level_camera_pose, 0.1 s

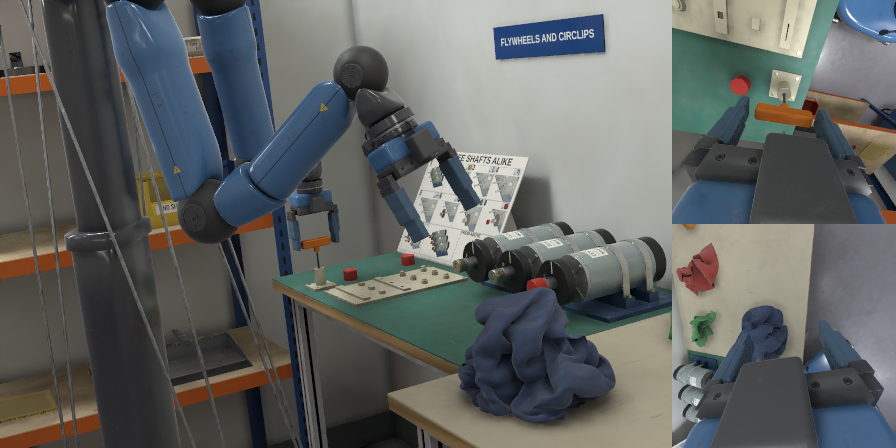R 122 232 1239, 41 90 -16, -76 24 -60, 94. L -99 445 2221, 0 100 -1, -89 0 -45, 94. Camera 562, -2 18 98, 99 11 0
R530558560541590484424524440094 L475611805500600499411500455094

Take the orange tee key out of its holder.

L475613805500600500411500455094
